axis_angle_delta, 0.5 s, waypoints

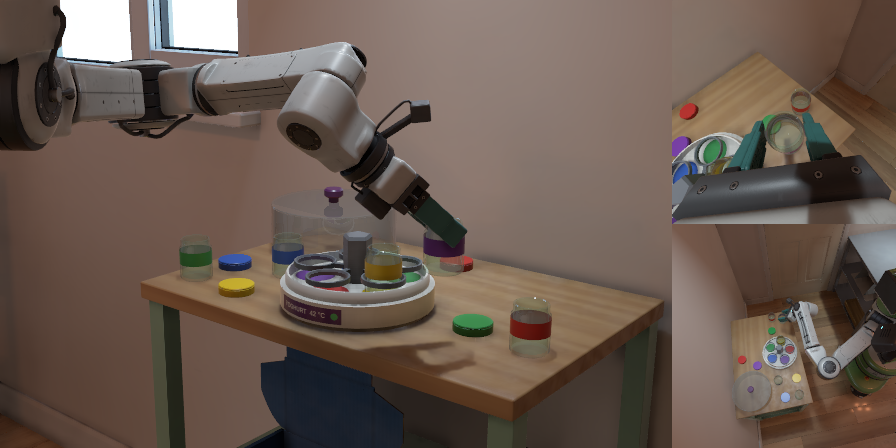R 776 -269 165, 60 -45 -67, -60 -80 1, 51. Camera -212 -854 469, 77 59 -25, 61 -79 0

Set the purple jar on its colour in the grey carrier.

position: 3.7 18.6 4.5; rotation: 0.01 -0.02 1.00 11.7; gripper: 4.0
